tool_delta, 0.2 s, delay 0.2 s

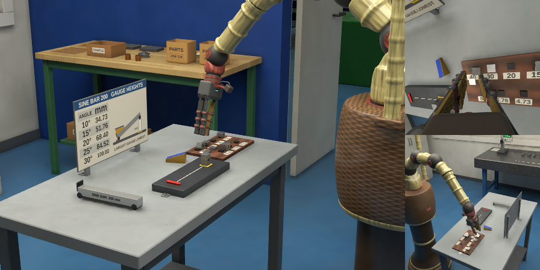R 2 690 2276, -18 95 -24, 58 30 76, 31. Camera 777, 0 30 95, 100 0 0

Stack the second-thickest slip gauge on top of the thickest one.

R508515510502501501500
